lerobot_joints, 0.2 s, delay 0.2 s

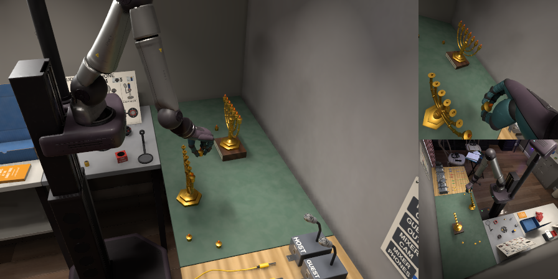R joints 22 34 -17 129 -82 -42 31, 406 -120 301, 4 2 -100, 92 39 5, 10, tips 15 33 123, 24 58 125, 6 59 125, -10 42 56, -22 42 51. Torso joints 884. Base. Camera 205 -1037 1024, 20 79 -58, 97 -24 0
{"j1.pos": 22.1, "j2.pos": 33.5, "j3.pos": -16.8, "j4.pos": 129.0, "j5.pos": -81.6, "j6.pos": -42.1, "j7.pos": 31.3, "grip.pos": 11, "thumb_x.pos": 14.8, "thumb_y.pos": 32.7, "thumb_z.pos": 123.4, "index_x.pos": 24.3, "index_y.pos": 57.6, "index_z.pos": 125.0, "middle_x.pos": 5.6, "middle_y.pos": 58.6, "middle_z.pos": 124.6, "ring_x.pos": -10.0, "ring_y.pos": 42.3, "ring_z.pos": 55.9, "little_x.pos": -21.9, "little_y.pos": 42.1, "little_z.pos": 50.6, "t1.pos": 883.7, "forward.pos": 0.0, "left.pos": 0.0, "turn_left.pos": 0.0}

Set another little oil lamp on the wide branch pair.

{"j1.pos": 7.5, "j2.pos": 29.6, "j3.pos": -10.9, "j4.pos": 142.3, "j5.pos": -49.4, "j6.pos": -37.9, "j7.pos": 15.9, "grip.pos": 0, "thumb_x.pos": 16.0, "thumb_y.pos": 45.4, "thumb_z.pos": 119.5, "index_x.pos": 22.8, "index_y.pos": 50.1, "index_z.pos": 122.9, "middle_x.pos": 5.6, "middle_y.pos": 53.5, "middle_z.pos": 122.5, "ring_x.pos": -10.5, "ring_y.pos": 41.8, "ring_z.pos": 56.6, "little_x.pos": -21.6, "little_y.pos": 42.1, "little_z.pos": 50.5, "t1.pos": 883.7, "forward.pos": 0.0, "left.pos": 0.0, "turn_left.pos": 0.0}
